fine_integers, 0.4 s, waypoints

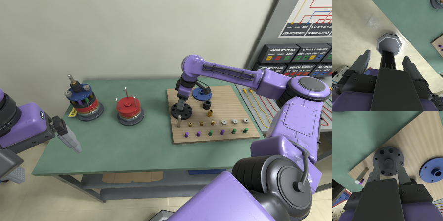R 479 -388 88, 10 6 -99, 57 -82 0, 48. L 349 84 307, 0 0 -100, 0 -100 0, 94. Base. Head -34 49. Camera 115 -45 593, 55 -37 -75, -56 -83 0
47870,-38774,8830,-29645,-9185,-1722,4829,34894,8450,30658,31411,14,4,9400,0,0,0,-6004,8484

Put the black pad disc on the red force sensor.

47732,-39131,4971,-29659,-9174,-1720,4830,34909,8476,30650,31413,13,8,9400,13,0,-3,-6001,8482
